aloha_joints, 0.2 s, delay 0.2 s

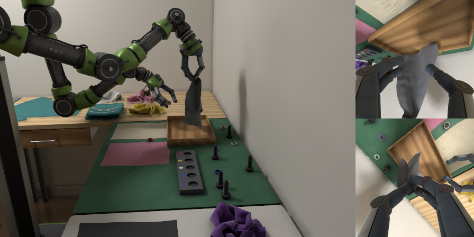R joints -31 58 64 -34 -97 -132, 706 84 261, 2 1 -100, -88 48 -2, 0, tips 0 -9 146, 12 4 147, -12 4 146. L joints -3 2 123 -14 -66 -108, 611 161 134, 59 -44 -67, 61 79 2, 41, tips 0 30 146, 12 -28 147, -12 -28 146. Torso joints 554. Base. Camera 589 -1149 509, 4 94 -33, 100 -5 -2
[-0.054, 0.030, 2.141, -0.245, -1.152, -1.884, 0.33, 0.000, 0.030, 0.146, 0.012, -0.028, 0.147, -0.012, -0.028, 0.146, -0.546, 1.021, 1.118, -0.602, -1.686, -2.303, 0.00, 0.000, -0.009, 0.146, 0.012, 0.004, 0.147, -0.012, 0.004, 0.146, 0.554, 0.000, 0.000, 0.000]

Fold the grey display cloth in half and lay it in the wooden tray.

[-0.229, -0.094, 2.169, -0.618, -1.066, -1.358, 0.33, 0.000, 0.030, 0.146, 0.012, -0.028, 0.147, -0.012, -0.028, 0.146, -0.571, 1.081, 1.005, -0.702, -1.759, -2.098, 0.00, 0.000, 0.005, 0.139, 0.012, -0.007, 0.142, -0.012, -0.005, 0.142, 0.554, 0.000, 0.000, 0.000]
